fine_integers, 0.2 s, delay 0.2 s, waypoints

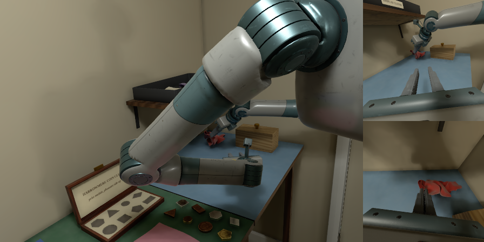R 807 -128 105, 73 15 -67, 20 -98 0, 2. L 498 -19 127, 84 -49 -24, -50 -87 0, 31. Base. Camera -258 605 589, 85 -44 -30, -48 -87 -8
80709,-12782,10494,-27825,-2733,-12439,215,49821,-1878,12678,21718,-5848,17031,3138,0,0,0

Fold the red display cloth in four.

79613,-12454,11804,-27757,-2934,-12385,69,49827,-1856,12684,21725,-5846,17029,3138,11,1,3
